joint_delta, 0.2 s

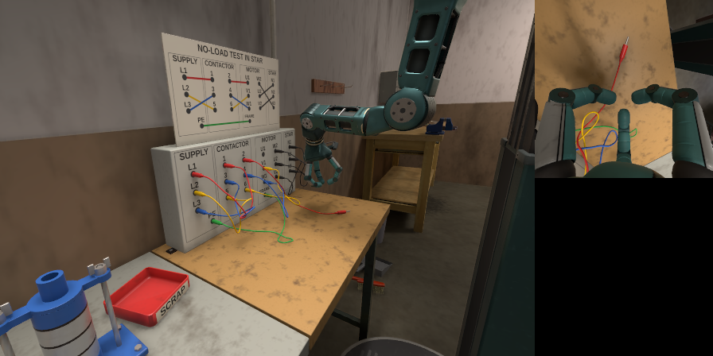R joints 10 0 94 -30 -77 -140, 361 -115 115, -25 -2 -97, -59 79 13, 25, tips 0 -21 136, 18 10 137, -18 10 136. Torso joints 831. Base. Camera 47 667 381, 56 -79 -27, -82 -57 -4

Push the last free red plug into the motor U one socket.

R475504433481568384501t500500500i500500500m500500500
